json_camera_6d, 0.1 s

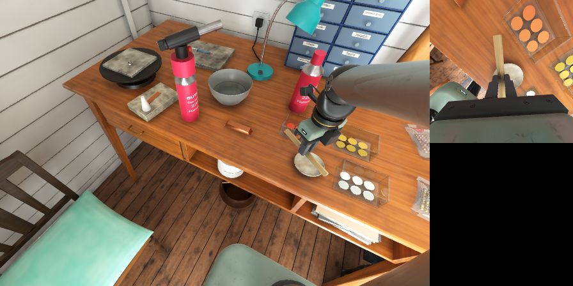R 262 18 577, 0 60 80, 90 -34 26, 14. Camera 545, 0 -60 -80
{"arm": {"position": [0.262, 0.018, 0.577], "rotation": [-0.430, -0.725, 0.538, 0.903, -0.343, 0.261], "gripper": 0.014}}

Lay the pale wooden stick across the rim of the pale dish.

{"arm": {"position": [0.286, 0.036, 0.580], "rotation": [-0.334, -0.752, 0.569, 0.943, -0.263, 0.205], "gripper": 0.000}}
